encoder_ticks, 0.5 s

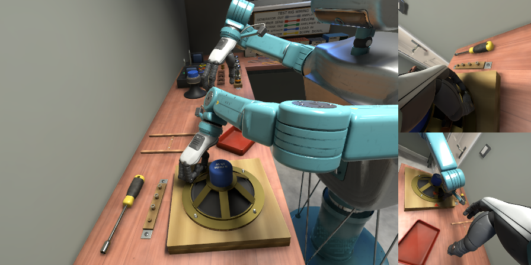R joints 123 50 -71 123 94 -83 43, 459 -136 1063, 0 0 -100, 83 56 0, 81, tips 15 -1 124, 21 94 126, 4 95 126. L joints 116 12 -104 93 69 -96 120, 580 72 876, 0 0 -100, -76 -65 0, 5, tips 18 -33 106, 18 -61 108, 7 -44 76. Torso joints 177. Base. Camera 575 529 1310, -3 -85 -53, -99 10 -10
3451,2620,1236,3443,3114,1103,2532,81,15,-1,124,21,94,126,4,95,126,3369,2187,860,3102,2831,955,3412,5,18,-33,106,18,-61,108,7,-44,76,177,0,0,2048

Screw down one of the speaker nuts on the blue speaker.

3451,2620,1236,3443,3114,1103,2532,81,15,-2,124,21,95,126,4,96,125,3369,2187,860,3101,2831,955,3412,0,16,-38,105,21,-53,106,7,-44,75,177,0,0,2048
